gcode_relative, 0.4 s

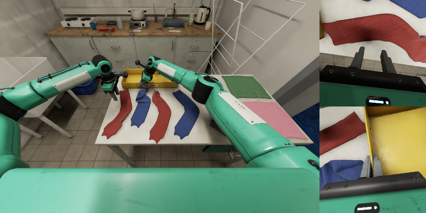R 750 150 900, -2 57 -82, 100 3 0, 5. L 592 270 945, 0 0 -100, -100 0 0, 40. Base. Head 0 52. Camera 132 2 1425, 62 0 -79, 0 -100 0

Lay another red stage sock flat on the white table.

T1 G91 G1 X0.0 Y0.0 Z0.0 A0.0 B0.0 C0.0 S0.3
T2 G91 G1 X64.3 Y-10.0 Z-17.0 A-0.2 B0.0 C0.1 S39.6
